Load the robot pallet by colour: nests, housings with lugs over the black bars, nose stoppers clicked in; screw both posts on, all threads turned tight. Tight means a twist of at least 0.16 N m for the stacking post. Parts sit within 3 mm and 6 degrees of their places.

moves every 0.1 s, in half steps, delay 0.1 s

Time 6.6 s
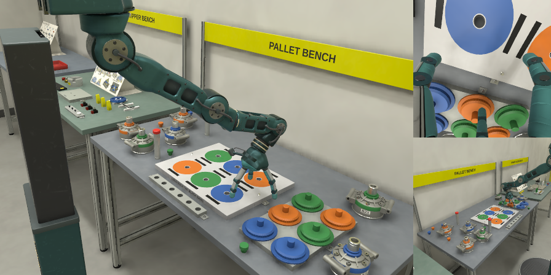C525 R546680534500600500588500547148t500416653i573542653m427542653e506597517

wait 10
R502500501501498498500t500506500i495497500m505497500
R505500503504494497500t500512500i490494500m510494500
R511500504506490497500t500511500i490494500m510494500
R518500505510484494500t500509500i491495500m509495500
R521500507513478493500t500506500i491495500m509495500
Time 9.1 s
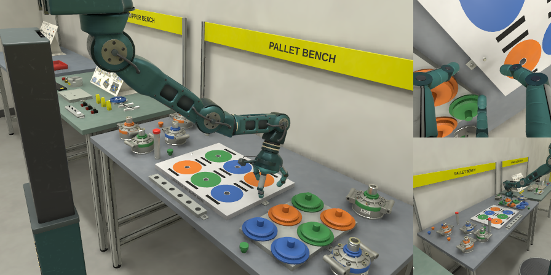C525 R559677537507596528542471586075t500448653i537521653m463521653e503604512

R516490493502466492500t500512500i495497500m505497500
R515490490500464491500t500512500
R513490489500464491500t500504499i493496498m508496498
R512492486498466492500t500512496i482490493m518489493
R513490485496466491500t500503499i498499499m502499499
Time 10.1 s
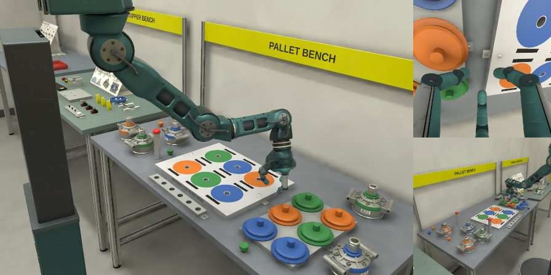C525 R566672530500596529476472593049t500467653i528516653m472516653e500608508

R510494474490468494500
R511494472488468493500
R510496469485468494500
R511498467482468495500
R511500467482470495500
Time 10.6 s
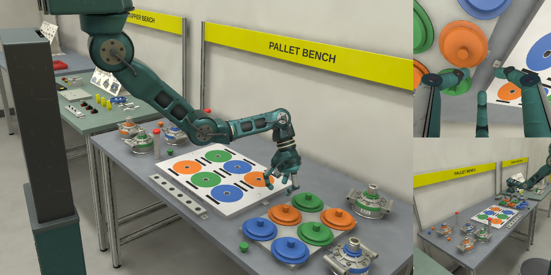C525 R569671521498599515444486582049t500467653i529516652m472516652e498611506

R510504469484474496500
R508508473486476497500
R506516478489482496500
R505520482492488498500
R503520490496492500500
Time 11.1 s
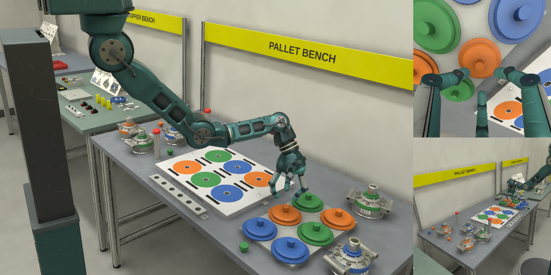C525 R572673514500600503428498569049t500467653i529516652m472516652e496613505

R502516497
R500510500
R500504500498500499500
hold
hold
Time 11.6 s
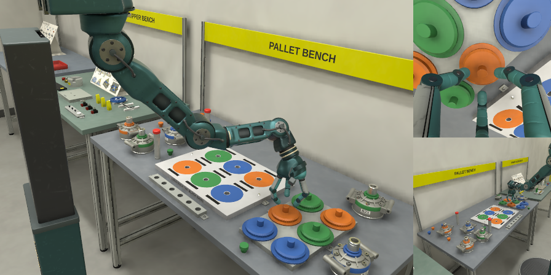C525 R572676512500600500425500566049t500467653i529516652m472516652e496613504

hold
R498502499
R497508498
R497510496
R499512497
R500512500
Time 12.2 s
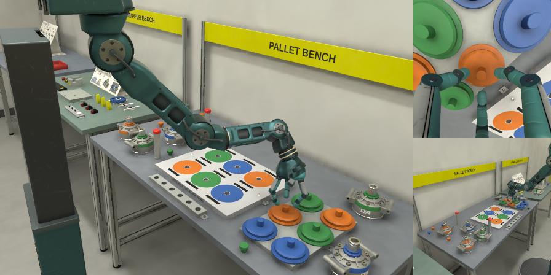C525 R572678512500600500425500566049t500467653i529516652m472516652e496613504

R499512502
R500510500
R500510500
R500510500
R500512500
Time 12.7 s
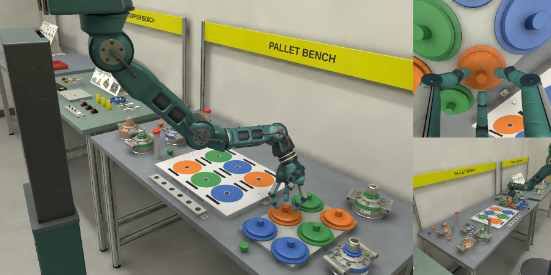C525 R572681512500600500425500566049t500467653i529516652m472516652e496612504

R500512500
R500510500
R500510500
R500510500
R500510500
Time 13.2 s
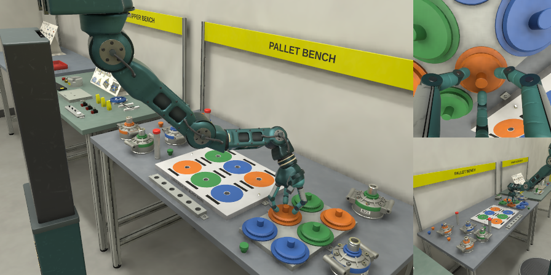C525 R572684512500600500425500566049t500467653i529516652m472516652e497612505

R500512500
R500512500
R500500500
Rm499501501
hold
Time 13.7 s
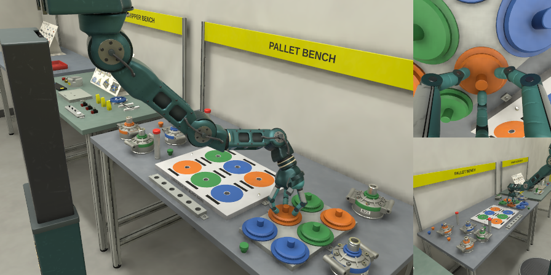C525 R572685512500600500425500566049t500467652i529517652m472516652e498611505

hold
hold
hold
R498500499t500501500m501499500
R498500499t500505500i496498500m505497500
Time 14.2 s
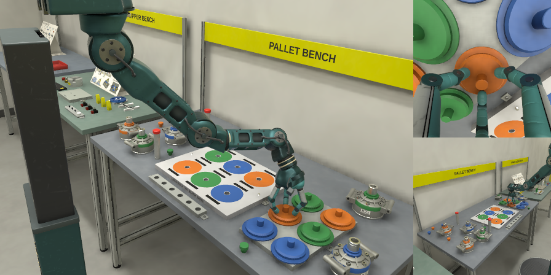C525 R572685512500600500425500566050t500467652i529517652m471517653e497612505

R498498499
Rt500505500i496498500m505497500
Rt500505500i496498500m505497500
Rt500505500i496498500m505497500
Rt500505500i496498500m505497500
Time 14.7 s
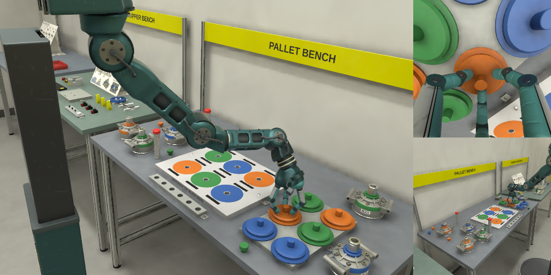C525 R571685512500600500425500566036t500474652i524514652m478513653e497612504

Rt500505500i496498500m505497500
Rt500505500i496498500m505497500
Rt500505500i496498500m505497500
Rt500505500i496498500m505497499
Rt500500499i496498500m501499499
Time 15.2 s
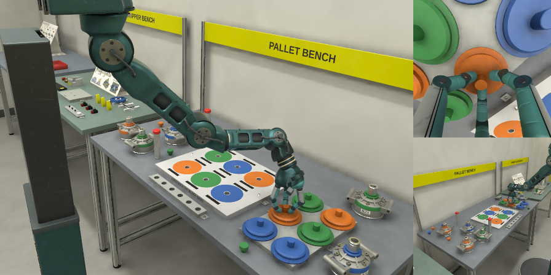C525 R572685512500600500425500566024t500481653i519511652m483510653e497612504

Rt500499499i496498500
Ri496498500
Ri496498500
Ri496497500
Rt500505498i493496496m508496496
Rt500515493i482489488m520489488
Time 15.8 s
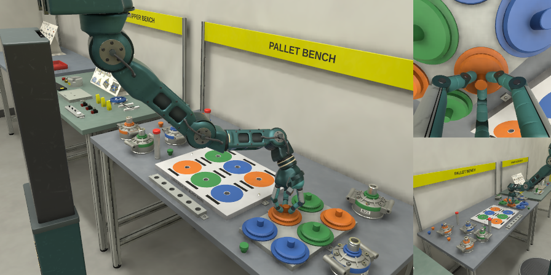C525 R571685512500600500425500566020t500480652i513508653m483510653e497612504

Rt500524487i472484478m530483479
Rt500522488
Rt500517492i480488486m522487486
hold
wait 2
R500490500
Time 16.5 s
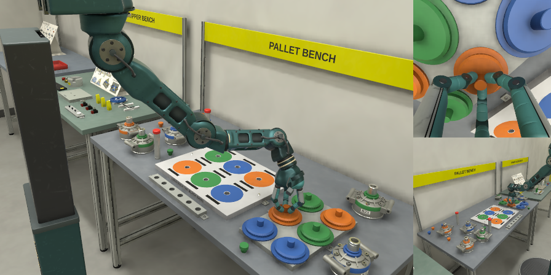C525 R572685512500600500425500566016t500482652i512507651m486508652e497612504

R500478500
R499462502
R496450503
R490452510500498500500t500519489i477487483m525486483
R479460518500496500500t500522488i475485481m527484481
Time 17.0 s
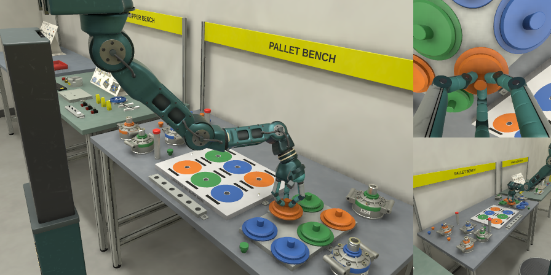C525 R571677512500600500425500566016t500482652i512507651m486508652e495614504

R462470536500494500500t500524486i472484478m530483478
R445480554500490500500
R431490567500488500500
R423496572501488503500
R422500573501488503500
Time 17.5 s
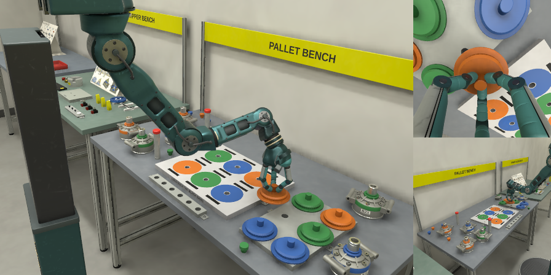C525 R557671525501600500420501560015t500482651i512507651m486508651e482621508

R424500574500486500500
R424500574500486500500
R421498575502486501500
R421498575501486503500
R421500575499486502500
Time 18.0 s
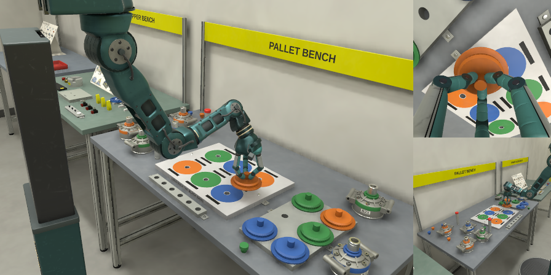C525 R536670546501600500413500549015t500482651i512507651m486508651e470626513

R424500574500488500500
R424498574502488501500
R422498573502486501500
R422498573502486501500
R422498573499486502500
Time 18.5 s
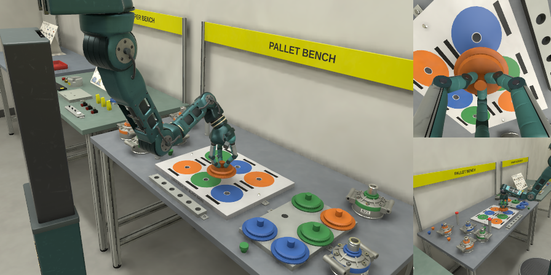C525 R517671564501600500408501539015t500482651i512507651m486508651e463626518

R424498574499486502500
R424502574502488501500
R425504573502488501500
R432508565500488500500
R441512556500490500500i473484479m530483477
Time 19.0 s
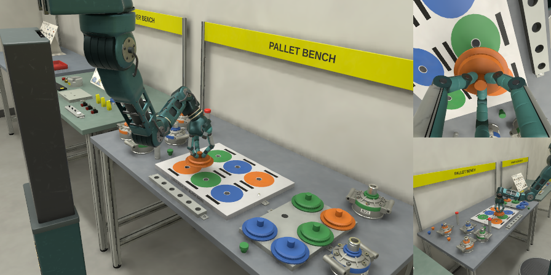C525 R496671584500600500404500527015t500482651i512507651m486508651e456623528

R453518543502492501500
R470522529502494501500
R486522513
R495516504
R500508500
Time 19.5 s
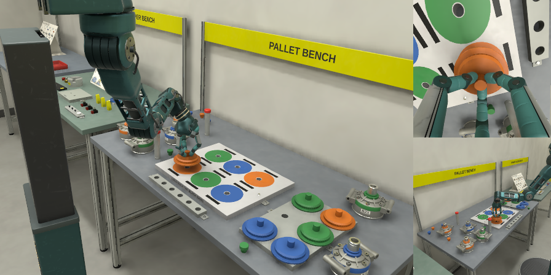C525 R485677594501600500402501521015t500483651i512507651m486508651e452620534

hold
hold
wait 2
R499500497
R500500496t500524485
R502500497
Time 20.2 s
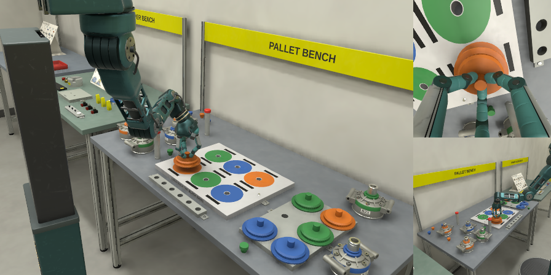C525 R485678594500600500402500521015t500483651i512507651m486508651e452620533

R501500498
R501502498
R500504500
R500506500
R500506500
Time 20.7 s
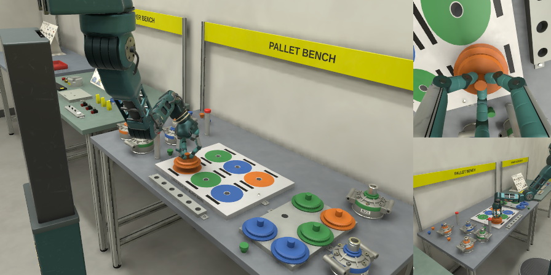C525 R485679594500600500402500521015t500483651i512507651m486508651e452621533

R500508500
R500510500
R498510499i473484480
R498508499
R500510500
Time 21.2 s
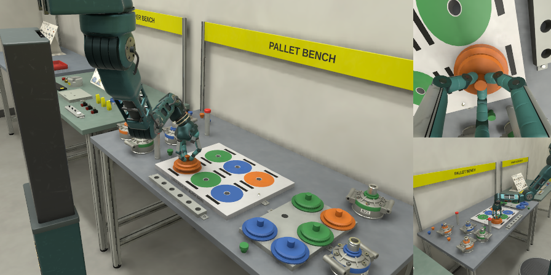C525 R485682594500600500402500521015t500483651i512507651m486508651e452620533

R500510500
R501510498
R501508498
R500506500
hold
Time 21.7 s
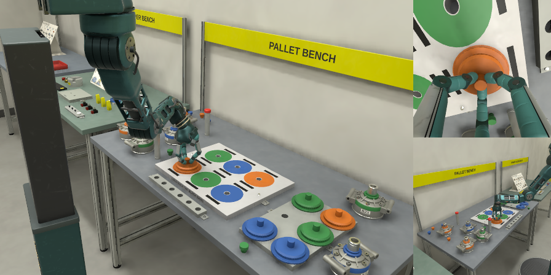C525 R485685594500600500402500521015t500483651i512507651m486508651e452620534

hold
R500502500t500516492i482489489m521488487
Rt500504499i495497498m505497498
R500500500t500499500i501500500m499500500
Rt500499500
R500500500t500499499i501501499m499501499
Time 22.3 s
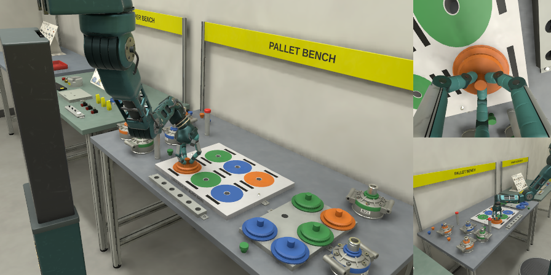C525 R485684594500600500402500521019t500480652i513508652m484509652e452620534

R501494498t500498499i502501499m499501499
R503474495t500493500i509505500m493504500
R508456486t500486501i515508501m487508501
R520458468t500488501m487508500
R532472447499502502500t500494501m493504501
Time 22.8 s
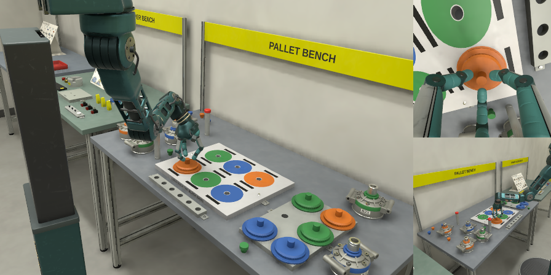C525 R487678592500600500402500521040t500470652i523513652m475514652e452621532

R546484427499504502500m498501500
R554492416500504500500
R557498410500504500500
R555498410498504499500
R556498408498506499500t500499500
